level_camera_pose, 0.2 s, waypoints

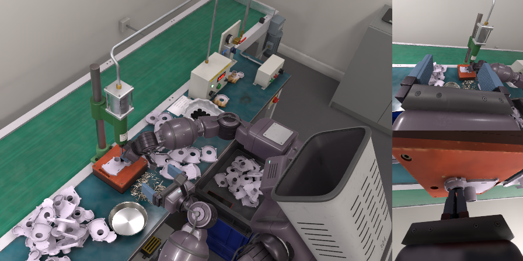R -149 1331 1035, -54 83 16, -30 -1 -95, 3. L -1 954 666, -74 7 67, 68 4 74, 94. Camera 1427, 8 73 67, 99 -11 0
R463833509446583516470499405003 L500739417426507567568504574094

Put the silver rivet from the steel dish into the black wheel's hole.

R463834509447583516470499405000
